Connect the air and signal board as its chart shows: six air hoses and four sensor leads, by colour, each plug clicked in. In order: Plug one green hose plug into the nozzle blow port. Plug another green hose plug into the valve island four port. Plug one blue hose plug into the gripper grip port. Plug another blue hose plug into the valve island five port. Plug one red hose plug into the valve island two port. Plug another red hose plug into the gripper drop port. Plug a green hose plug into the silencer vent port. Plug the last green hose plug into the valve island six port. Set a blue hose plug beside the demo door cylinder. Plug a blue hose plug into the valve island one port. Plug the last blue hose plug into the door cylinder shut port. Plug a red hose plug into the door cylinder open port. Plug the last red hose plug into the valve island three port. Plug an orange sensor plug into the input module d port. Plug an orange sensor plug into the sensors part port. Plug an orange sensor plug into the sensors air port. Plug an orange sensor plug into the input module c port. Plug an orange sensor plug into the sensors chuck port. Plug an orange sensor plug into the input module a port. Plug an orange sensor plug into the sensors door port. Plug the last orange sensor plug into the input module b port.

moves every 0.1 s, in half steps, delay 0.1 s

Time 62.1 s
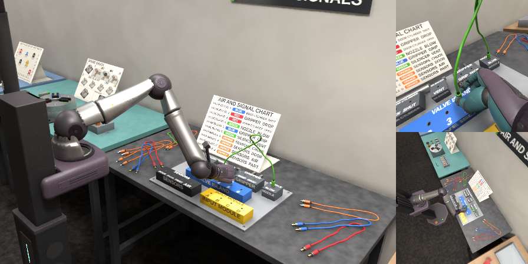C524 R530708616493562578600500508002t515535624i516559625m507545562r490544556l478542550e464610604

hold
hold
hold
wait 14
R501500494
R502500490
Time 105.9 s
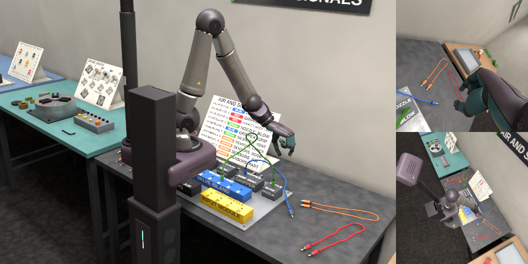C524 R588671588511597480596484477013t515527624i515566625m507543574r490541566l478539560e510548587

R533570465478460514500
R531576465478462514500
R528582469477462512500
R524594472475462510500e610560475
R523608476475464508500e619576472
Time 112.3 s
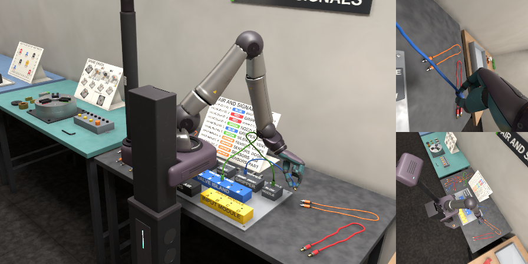C524 R596694577498588452600500496002t515536624i516560625m507545563r489543556l478542551e542564592

R490366498500530500500t503523491i504477490
R489380496500534502500t504526489i505475489
R487418496500536502500
R485458496500538502500
R487486496500536502500
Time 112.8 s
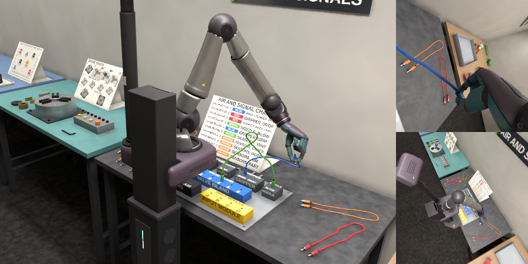C524 R594668577488588454597499474001t515536624i516560625m507544563r489543556l478542551e520552590

R491498495500532502500t503522491i504478491m500501499r500501499
R493500495500524502500t502514495i503485495
R495500497500518500500t502511496i502488496
R495500497i502488496
hold
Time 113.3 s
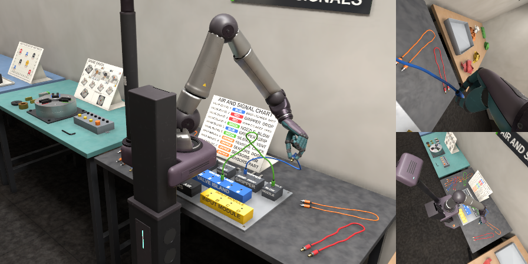C524 R592666576478588458589500454002t515536624i516560625m507545562r490543556l478542551e522553591

R498498498
hold
hold
hold
B499503500
B497511500
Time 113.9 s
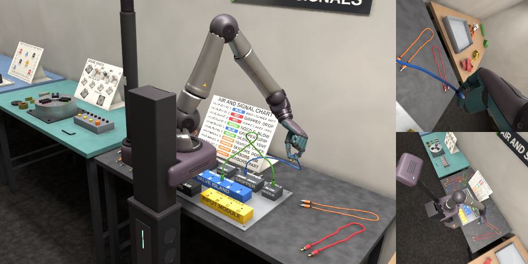C524 R592666576477588458588500453002t515535624i516560625m507545562r490543556l478542551e522553591

B494523500
B491535500
B488546500
B486554500
B484558500
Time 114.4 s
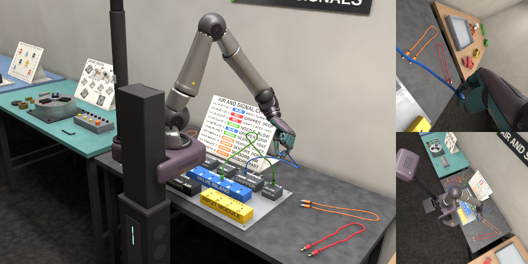C524 R579666583477588458588500453002t515535624i516560625m507545562r490543556l478542551e509553598

B484561500
B484561500
B484559500
B485554501
B487547501
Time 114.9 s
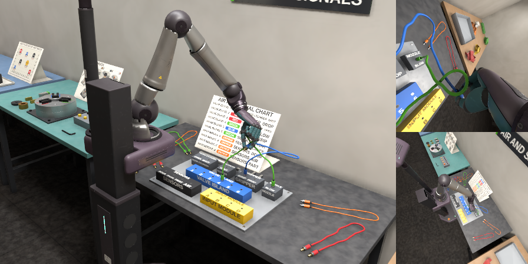C524 R549666599477588458588500453002t516535624i516560625m507545562r490543556l478542551e479553613

B490538500
B493527500
B497515500
hold
hold
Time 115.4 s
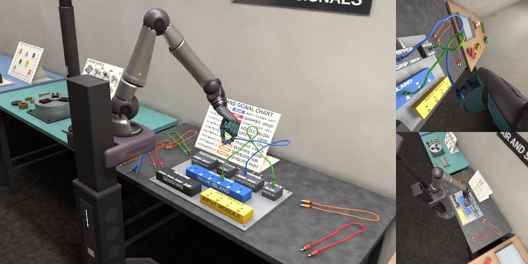C524 R531666608478588458588500453002t516535624i516560625m507545562r490543556l478542551e462553622

hold
hold
hold
hold
hold
